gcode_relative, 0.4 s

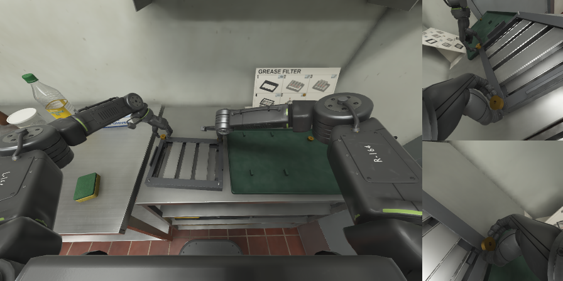R 569 -43 54, -11 1 -99, 99 -11 -11, 29, tips 13 19 104, 21 62 105, 5 61 104, -8 34 48, -19 34 44. L 585 236 55, -1 12 -99, -10 99 12, 28, tips 13 -20 104, 20 -61 105, 5 -59 105, -8 -34 48, -19 -34 44. Base. Head 0 50. Camera 133 2 573, 63 0 -77, 0 -100 0

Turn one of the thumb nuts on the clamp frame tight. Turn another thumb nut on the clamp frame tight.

T1 G91 G1 X-0.9 Y0.6 Z1.0 A0.0 B0.3 C44.9 S35.2
T1 M100 (thumb) 0.0 0.4 0.8
T1 M100 (index) -1.0 -1.7 0.0
T1 M100 (middle) 0.0 -0.8 1.0
T1 M100 (ring) 0.1 -0.7 6.0
T1 M100 (little) 0.9 -1.0 4.6
T2 G91 G1 X0.1 Y0.3 Z1.1 A0.0 B-0.1 C44.5 S34.6
T2 M100 (thumb) -1.2 -1.4 0.0
T2 M100 (index) 0.0 1.6 0.0
T2 M100 (middle) 1.0 0.8 1.0
T2 M100 (ring) 0.1 0.3 4.8
T2 M100 (little) 0.6 1.2 5.3
